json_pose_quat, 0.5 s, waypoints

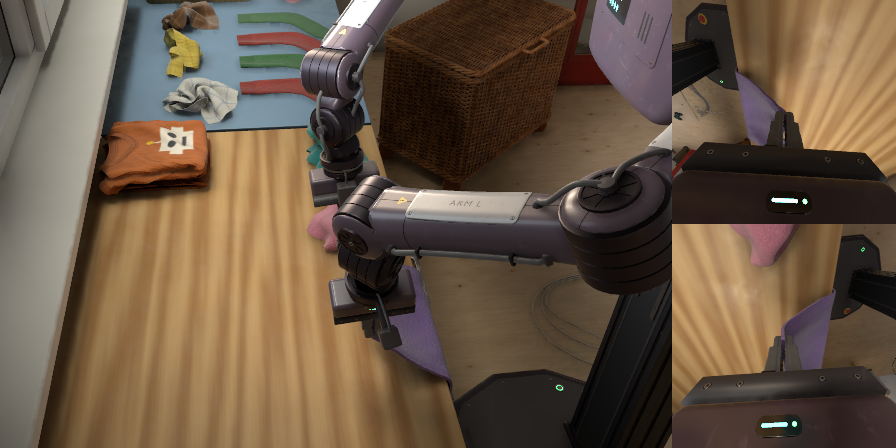R 470 -95 886, -11 18 -98, -99 0 12, 3. L 473 127 898, -11 -26 -96, 99 0 -11, 3. Base. Camera 645 842 1717, -12 -75 -65, -99 13 3
{"right": {"position": [0.470, -0.095, 0.886], "rotation": [0.021, -0.700, 0.706, 0.103], "gripper": 0.003}, "left": {"position": [0.473, 0.127, 0.898], "rotation": [0.055, 0.696, 0.704, -0.132], "gripper": 0.003}, "base": [0.000, 0.000, 0.000]}

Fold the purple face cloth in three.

{"right": {"position": [0.500, -0.095, 0.857], "rotation": [0.041, -0.703, 0.705, 0.083], "gripper": 0.005}, "left": {"position": [0.502, 0.127, 0.870], "rotation": [0.075, 0.699, 0.702, -0.112], "gripper": 0.000}}
